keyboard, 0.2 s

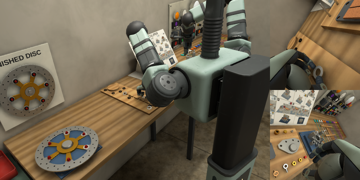R 284 440 1227, 0 100 0, 31 0 95, 23, tips 13 21 104, 20 58 105, 5 57 105, -9 34 55. L 6 639 1043, 0 100 -1, 62 -1 -78, 11, tips 14 -23 90, 15 -57 91, 5 -37 59, -8 -34 52. Base. Camera 1511, -4 49 87, 100 8 0

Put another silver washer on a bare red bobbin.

R> x1 L> a14 r19 s10 q1 x11 index 0 1 -1 middle 0 0 -1 ring 0 0 -1
